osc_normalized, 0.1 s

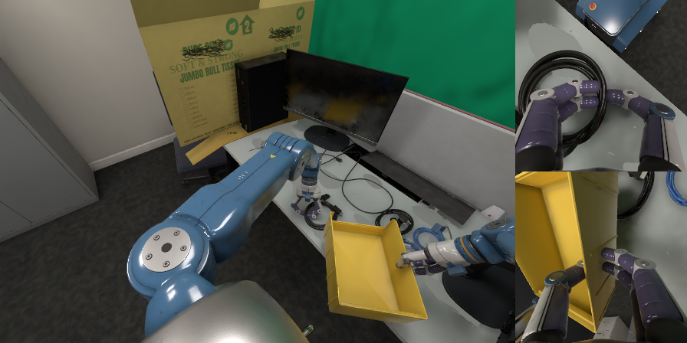R 584 23 146, -34 35 -87, 64 -59 -49, 0, tips 0 -9 144, 12 8 145, -12 8 145. L 553 353 4, -26 -36 -90, -63 76 -12, 7, tips 0 14 129, 12 -9 130, -12 -10 130. Camera 126 66 770, 38 58 -72, 82 -57 -2

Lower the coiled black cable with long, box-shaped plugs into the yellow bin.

[0.000, 0.000, 0.000, 0.000, 0.000, 0.000, 1.00, 0.000, 0.000, 0.000, 0.000, 0.000, 0.000, 0.000, 0.000, 0.000, -0.002, 0.000, 0.006, 0.000, 0.000, 0.000, 1.00, 0.000, 0.000, 0.000, 0.000, 0.000, 0.000, 0.000, 0.000, 0.000]
